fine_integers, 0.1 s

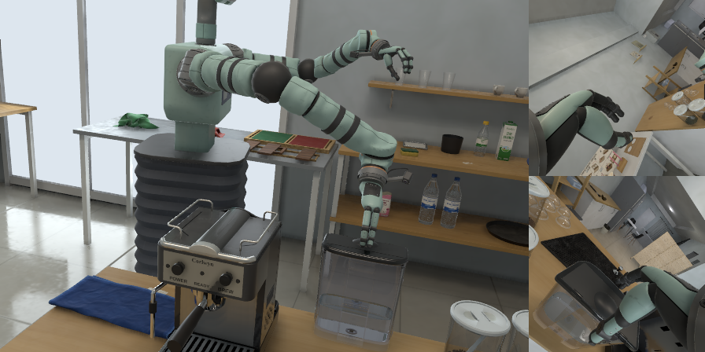R 486 -561 247, -3 -9 -100, -20 -97 10, 81, tips 13 -11 103, 20 85 106, 5 83 107. L 606 -36 559, 37 -49 -79, -47 63 -61, 27, tips 13 -19 104, 20 -59 105, 6 -59 106. Base. Camera 310 -1517 662, -6 95 -30, 99 9 8
48596,-56139,24703,30285,-3082,-268,8060,1254,-1094,10307,1989,8538,10553,545,8330,10680,60579,-3601,55922,-8833,26518,-9066,2701,1294,-1925,10449,2017,-5878,10536,568,-5894,10552,0,0,0

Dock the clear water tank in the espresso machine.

48230,-57441,25107,29712,-3028,-318,8060,1253,-1103,10306,1998,8941,10419,546,8893,10575,60432,-3397,55983,-8836,26506,-9097,2701,1294,-1925,10449,2017,-5878,10536,568,-5894,10552,13,8,0
